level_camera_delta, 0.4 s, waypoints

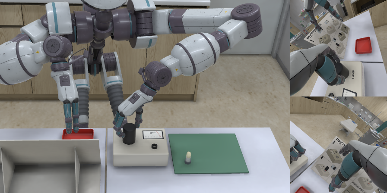R -224 949 1198, 0 100 0, 25 0 -97, 119, tips 21 -14 152, 30 130 154, 6 130 155. L -15 1065 1283, 1 100 0, 79 0 61, 58, tips 21 -19 153, 29 -96 155, 6 -97 155. Camera 1935, 3 58 82, 100 -5 0

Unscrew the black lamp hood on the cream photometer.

R500500500500500500500 L500499501501558502500t500500500i500500500m500500500
